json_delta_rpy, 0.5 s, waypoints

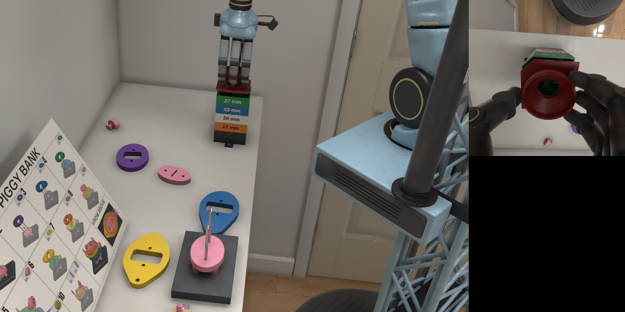R 570 118 212, -1 2 -100, -69 72 2, 70, tips 0 -45 175, 30 38 178, 0 49 178, -30 37 177. Camera -437 1072 866, 59 -58 -56, -66 -75 7

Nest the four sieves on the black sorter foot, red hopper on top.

{"arm": {"position": {"x": -0.7, "y": -2.0, "z": -12.8}, "grip": 0.36, "thumb": {"thumb_x": 0.0, "thumb_y": 20.1, "thumb_z": -4.0}, "index": {"index_x": 0.0, "index_y": -8.2, "index_z": -1.3}, "middle": {"middle_x": 0.0, "middle_y": -23.0, "middle_z": -3.9}, "ring": {"ring_x": 0.0, "ring_y": -4.1, "ring_z": -0.9}}}
